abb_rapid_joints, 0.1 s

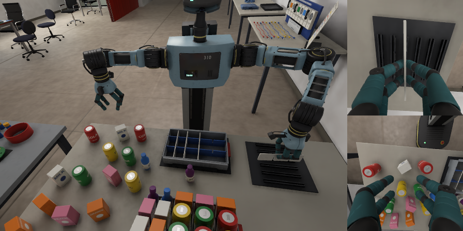R joints 110 96 -87 123 101 -110 -61, 331 -398 231, 0 0 -100, 0 100 0, 45, tips 19 -30 131, 19 31 131, -19 31 131, -19 -31 131. L joints 104 66 -113 100 -86 79 -148, 475 336 89, 0 0 -100, -100 2 0, 0, tips 18 7 130, 19 -7 130, -19 -7 131, -19 7 130. Torso joints 673. Base. Camera 937 -33 703, -75 -11 -66, -9 99 -6
T_ROB_R: MoveAbsJ [110.1,96.3,-87.1,123.5,101.2,-110.2,-60.9], vmax, fine, tool0;
T_ROB_R: g_MoveTo 44.6;
T_ROB_R: Set_thumb [18.6,-30.2,130.8];
T_ROB_R: Set_index [18.6,30.6,130.8];
T_ROB_R: Set_middle [-18.6,30.6,130.8];
T_ROB_R: Set_ring [-18.6,-30.5,130.8];
T_ROB_L: MoveAbsJ [104.3,65.7,-112.7,100.1,-86.0,79.2,-148.2], vmax, fine, tool0;
T_ROB_L: g_MoveTo 0.0;
T_ROB_L: Set_thumb [18.4,6.5,130.1];
T_ROB_L: Set_index [18.6,-7.0,130.5];
T_ROB_L: Set_middle [-18.6,-6.6,130.7];
T_ROB_L: Set_ring [-18.6,7.0,130.2];
Set_torso [672.6];
Set_base [0.0,0.0,0.0];

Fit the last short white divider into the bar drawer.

T_ROB_R: MoveAbsJ [109.9,96.4,-87.2,123.5,101.0,-110.0,-61.0], vmax, fine, tool0;
T_ROB_R: g_MoveTo 44.9;
T_ROB_R: Set_thumb [18.6,-30.4,130.6];
T_ROB_R: Set_index [18.6,30.9,130.9];
T_ROB_R: Set_middle [-18.6,30.9,130.9];
T_ROB_R: Set_ring [-18.6,-30.9,130.9];
T_ROB_L: MoveAbsJ [106.7,61.0,-112.1,106.4,-84.4,81.6,-119.9], vmax, fine, tool0;
T_ROB_L: Set_thumb [18.4,-14.0,118.4];
T_ROB_L: Set_index [18.6,24.4,108.7];
T_ROB_L: Set_middle [-18.6,24.6,109.3];
T_ROB_L: Set_ring [-18.6,-22.2,109.8];
Set_torso [673.9];
Set_base [-0.1,-0.1,0.0];
